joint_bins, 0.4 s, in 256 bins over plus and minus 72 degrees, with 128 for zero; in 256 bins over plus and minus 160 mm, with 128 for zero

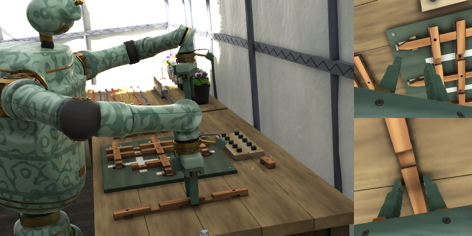R joints 98 49 -99 100 -123 93 4, 522 -257 10, 0 0 -100, 33 -95 0, 34. L joints 105 65 -81 108 138 -125 -104, 481 342 159, 0 1 -100, -19 -98 -1, 37. Torso joints 236. Base. Camera 667 -1535 515, -12 97 -23, 99 10 -10

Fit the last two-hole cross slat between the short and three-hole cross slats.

127 128 128 128 128 127 128 78 128 128 128 128 128 128 128 86 128 128 128 128
